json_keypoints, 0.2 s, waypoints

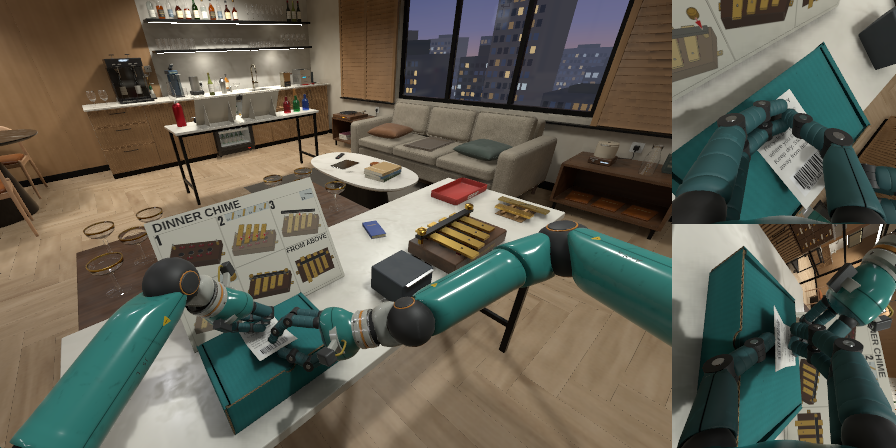R 539 32 917, 62 69 -36, 46 4 88, 16, tips 0 -18 146, 12 15 146, -12 15 146. L 627 43 898, 22 -51 -83, -56 -77 32, 0, tips 0 6 144, 12 -4 146, -12 -1 144. Base. Camera 163 134 1366, 75 -45 -49, -53 -85 -4
{"right": {"points": [464.0, -50.8, 960.5, 530.5, 31.6, 901.1, 547.3, 33.1, 933.2], "thumb": [0.0, -18.5, 145.9], "index": [11.5, 14.9, 146.3], "middle": [-11.5, 15.0, 146.3]}, "left": {"points": [600.1, 103.5, 997.8, 621.1, 35.1, 900.9, 632.3, 50.4, 894.6], "thumb": [0.0, 6.1, 144.5], "index": [11.5, -4.4, 145.8], "middle": [-11.5, -1.0, 143.5]}, "base": [0.0, 0.0, 0.000]}

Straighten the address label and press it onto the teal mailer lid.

{"right": {"points": [459.8, -50.8, 960.5, 526.2, 31.8, 901.4, 542.7, 33.3, 932.8], "thumb": [0.0, -17.1, 144.6], "index": [11.5, 15.0, 146.2], "middle": [-11.5, 15.1, 146.3]}, "left": {"points": [599.3, 102.3, 991.3, 619.7, 34.1, 894.2, 630.9, 49.5, 887.8], "thumb": [0.0, 4.5, 144.7], "index": [11.5, -4.2, 145.2], "middle": [-11.5, -3.9, 145.7]}}
